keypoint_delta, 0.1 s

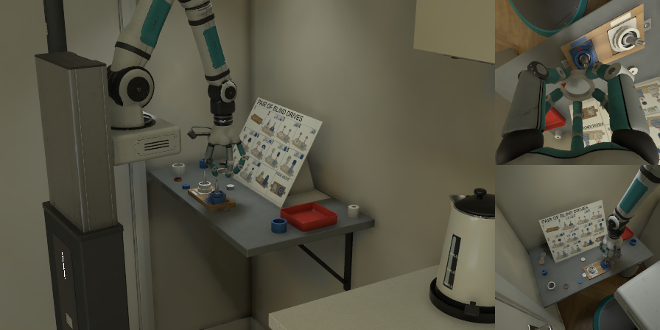R -77 668 2004, 1 100 0, 78 0 62, 53, tips 0 -34 146, 33 -11 146, 21 27 146, -20 28 146, -32 -11 147. Base. Camera 792, 0 31 95, 100 1 0

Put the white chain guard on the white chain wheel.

R471497539503500525498499476t500507498i488504496m492489495r507490496l513505495 B500500500
